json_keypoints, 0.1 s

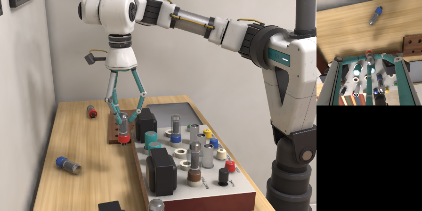R 540 -26 177, 0 0 -100, -69 -72 0, 24, tips 0 -17 199, 18 10 199, -15 9 199. Base. Camera 679 944 570, -23 -91 -34, -97 24 -1
{"arm": {"points": [540.2, -26.5, 296.7, 555.7, -10.0, 176.8, 525.2, -42.1, 176.6], "thumb": [0.0, -17.4, 198.5], "index": [17.9, 10.3, 199.5], "middle": [-15.2, 8.9, 199.3]}, "base": [0.0, 0.0, 0.000]}

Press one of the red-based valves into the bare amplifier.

{"arm": {"points": [501.3, 5.9, 331.3, 511.3, 16.7, 211.3, 491.0, -4.5, 211.3], "thumb": [0.0, -5.0, 194.5], "index": [-0.4, -0.2, 192.8], "middle": [2.6, -1.6, 192.8]}, "base": [-0.1, 0.1, 0.000]}
